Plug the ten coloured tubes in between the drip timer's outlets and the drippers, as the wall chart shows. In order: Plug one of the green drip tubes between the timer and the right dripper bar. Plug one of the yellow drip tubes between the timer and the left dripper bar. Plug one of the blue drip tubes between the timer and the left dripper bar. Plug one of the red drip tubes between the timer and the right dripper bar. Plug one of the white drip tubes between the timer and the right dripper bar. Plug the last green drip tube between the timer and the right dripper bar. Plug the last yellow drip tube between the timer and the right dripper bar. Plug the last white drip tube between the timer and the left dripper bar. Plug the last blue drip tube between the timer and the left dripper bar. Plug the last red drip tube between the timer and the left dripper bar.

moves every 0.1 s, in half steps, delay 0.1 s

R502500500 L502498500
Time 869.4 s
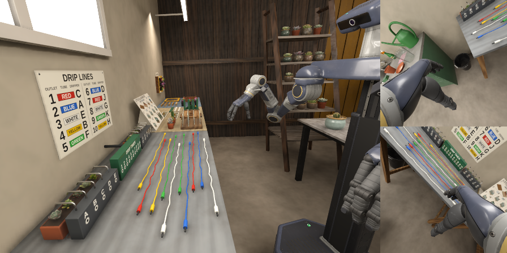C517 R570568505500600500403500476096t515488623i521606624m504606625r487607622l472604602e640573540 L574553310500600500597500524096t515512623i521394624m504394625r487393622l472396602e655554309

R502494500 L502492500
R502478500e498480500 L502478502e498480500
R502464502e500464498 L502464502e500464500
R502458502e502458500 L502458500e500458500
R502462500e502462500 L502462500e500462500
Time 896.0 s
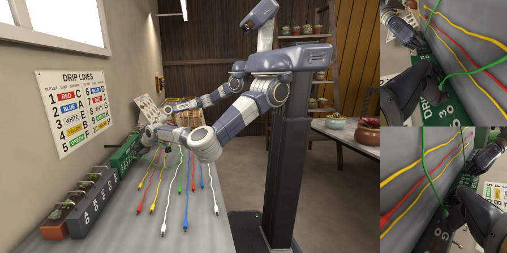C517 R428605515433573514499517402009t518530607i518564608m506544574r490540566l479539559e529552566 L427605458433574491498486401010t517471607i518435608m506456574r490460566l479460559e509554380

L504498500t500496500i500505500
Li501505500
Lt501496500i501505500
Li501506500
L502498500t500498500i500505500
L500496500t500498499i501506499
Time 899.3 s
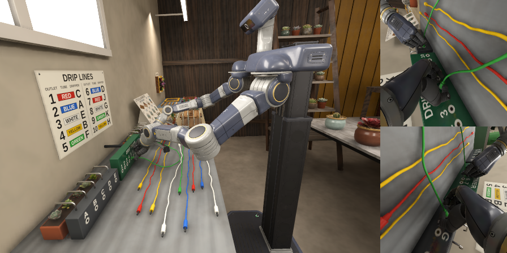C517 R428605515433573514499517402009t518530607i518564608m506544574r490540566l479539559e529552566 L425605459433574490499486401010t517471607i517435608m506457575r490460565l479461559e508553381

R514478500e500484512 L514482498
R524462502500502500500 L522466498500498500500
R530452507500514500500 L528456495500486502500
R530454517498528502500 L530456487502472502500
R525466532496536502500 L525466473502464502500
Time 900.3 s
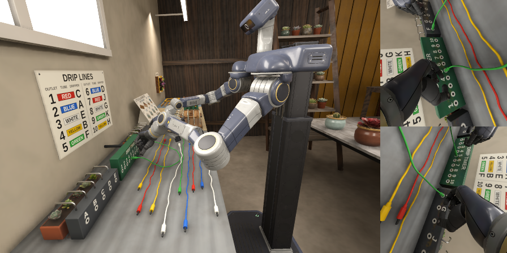C517 R437593529442572538457512410009t518530607i518564608m506544574r490540566l479539559e540548576 L434593446441573465540490409009t517470607i518436608m506457575r490460566l479461559e514558375

R511496544496538502500 L509496458502462502500e508514504
R511496544496538502500 L509496458502462502500e506510506
R509496544498536504500 L509498458502464502500
R509498544498536504500 L509500458502464502500
R511500544498538502500 L511500460502464502500
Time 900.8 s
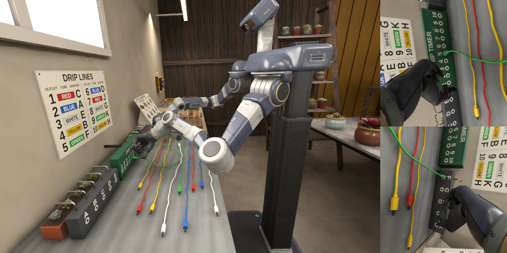C517 R440592543456572554429508431009t518530607i518564608m506544574r490540566l479539559e546555574 L436592433454573449569493428009t517470607i518436608m506457575r490460566l479461559e518563375

R511500544498538502500 L509500460502464502500
R511500544498536504500 L509502458502462502500
R511502544496536504500 L509504458502462502500
R511502546496538502500 L509504456502464502500e498504508
R511506546498538502500 L511508456502464502500e498502506
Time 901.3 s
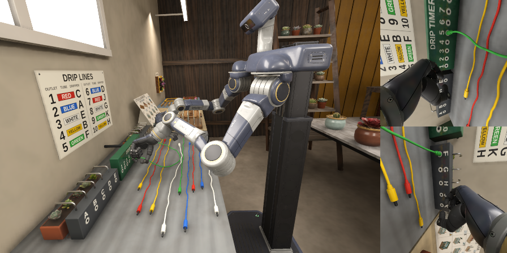C517 R443593556475574563409504460009t518530607i518564608m506544574r490540566l479539559e548562570 L439593422473574438590496457009t517470607i518436608m506457575r490460566l479461559e519566378

R511514546498536504500 L511516456502462502500
R509520544498536504500e492510488 L509524460502464502500
R509532540498536502500 L507534466502464502500
R509542532498534502500 L505540474502466502500
R506546518498524502500 L506544484502478502500
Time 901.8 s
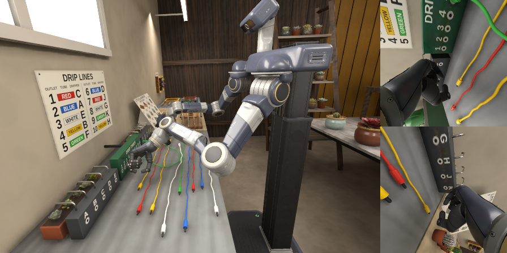C517 R446599568497575566400501493009t518530607i518564608m506544574r490540566l479539559e546566566 L442600411495575434600499490009t517470607i518436608m506457575r490460566l479461559e520569381

R504542508500512502500 L504540490500488502500
R502524502 L504524496
hold
R502498500500500500500
hold
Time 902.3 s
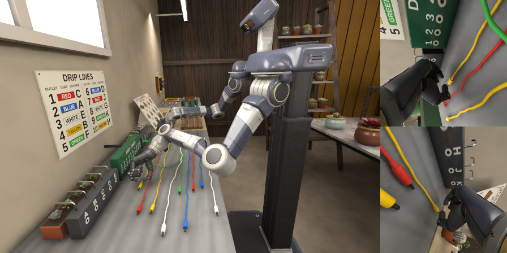C517 R447607570501576565400500502009t518530607i518564608m506544574r490540566l479539559e546570563 L443607409499575434600500499009t517470607i518436608m506457575r490460566l479461559e521571384

L500498498
hold
hold
hold
R502506500 L502508500
R502516500 L500518498
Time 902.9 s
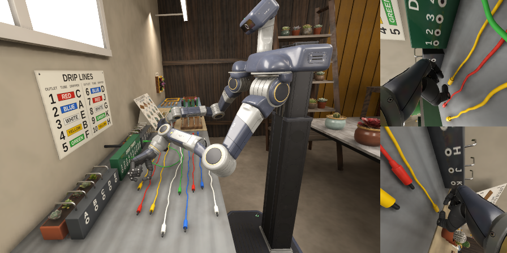C517 R447607570502576565400500502009t518530607i518564608m506544574r490540566l479539559e546570563 L442607409499575434600500498009t517470607i518436608m506457575r490460566l479461559e521571384

R502524500 L500524498
R502528500 L502526498500502502500
R502524500 L502524500
R502516498 L502518498
R502508498 L502508500
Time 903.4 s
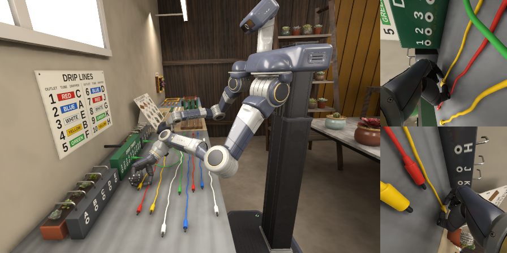C517 R447613570501576565400500502009t517530607i518564608m506544574r490540566l479539559e547571561 L442613409498575434600500498009t517470606i518436608m506457575r490460566l479461559e523573384

Ri500501500 Lt501500500
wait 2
Rt500504500i500495500 L502506500t501496500i501505500
hold
Rt501504500 Lt501496500
Ri501495500 Li500505500
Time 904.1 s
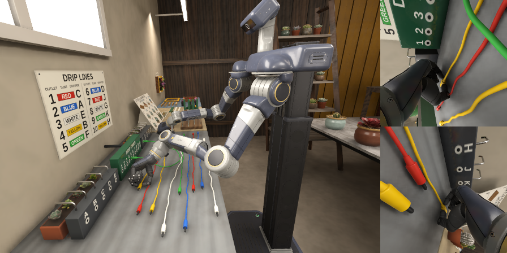C517 R446613570501576565400500502005t517533606i518562608m506544574r490540566l479539559e546572561 L442613409497575434600501497005t517468606i518438607m506457575r490460566l479461559e523573384

hold
Rt500502500i500495500 Lt500498501i500504501
Rt501501498i501497498m500500499r500500499 Lt501500500i500500501
Rt501505496i501493496m500500497r500500497l500500498 Lt501498498i501504498m500500499r500499499l500500499
Rt501509494i502490494l501500497 Lt501494496i501508496m500500497r500500497l501500497
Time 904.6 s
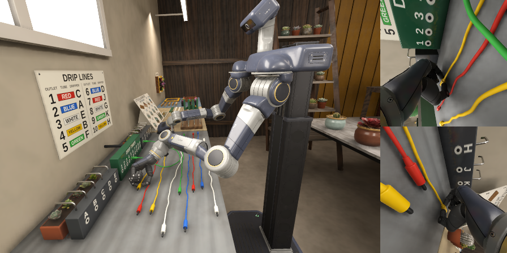C517 R446613570501576565400500502002t517535606i518559608m506544574r490540566l479539559e546572561 L442613409497575434600501497002t517466606i518440608m506457575r490460566l479461559e523573384

Rt501509496i502491496m500500497r500500497 Lt501491495i502511494
Rt501510496i502490496m500500497r500500497l501501498 Li502510496m500500497r500500497l501499497
Rm500500497r500500497l500500498 Lt501490496m500500497r500500497l501500497
Ri502489495m500500497r500500497l500500498 Lm500500497r500500497l500500498
Rt501510495m500500497r500500497l500500498 Li502511495m500500497r500500497l500500498
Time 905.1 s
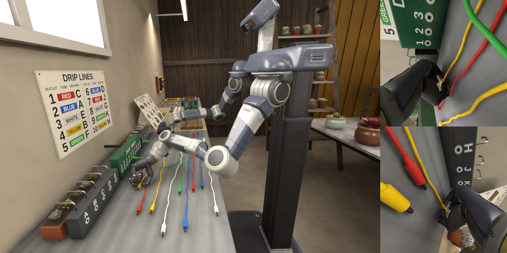C517 R446613570501576565400500502001t518535605i519559607m507544569r490540561l479540555e547572561 L442613409497575434600501497001t517465605i519441607m507457570r491460562l479461555e523573384

R504502498 L504502500m500500497r500500497l500500498
R504496496m500500497r500501498l500501498 L504496500e494494496
R504488496e496492506 L504488502t501490495m500500497r499499498l500499498
R502478496e496490508 L502478500t501492496i501510495m500500497
R502472498t501507497i500492496m500501498r499501499l500501498e494490508 L504474502t501495498i500506497
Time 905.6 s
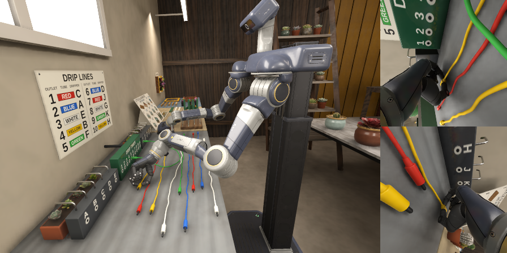C517 R447612570502576565400500502001t518535606i520559608m507544564r490541558l479541552e546571561 L442612409498575434600500497001t517465606i519441608m507457566r490460558l479460552e522572384

R504472496t501504498i499495497e494492506 L504472502t500496498i500505497m500499498r500499499l500499499
R502478496r500501499 L502478500
Rr500501499 Lt500496498m500499499r500499499l500499499
Ri501495498r500502499 Li501505498r500498499
hold
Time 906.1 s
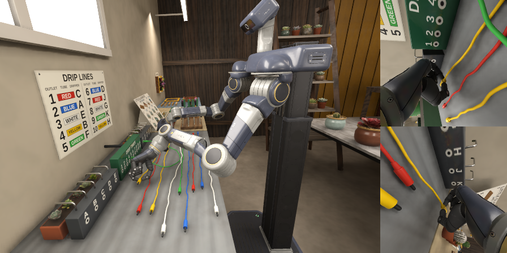C517 R447607569501576565400500502002t518535606i518558607m507545562r490542556l478542551e546570563 L442607410498575434600500497002t517465606i518441608m507456563r490459557l478459551e521571383

hold
R500482478502494500500t500508496i501493496m500500501l500500501 L500488494500504498500t501493496i501507496l500500501
R497466454502488500500t501509495i502491495 L498476488500510496500t501491495i502509495
R493456428504480498500t501510495 L496466480498520492500t501490495i502510495
R490456414506472496500e472482501 L495462474496530488500
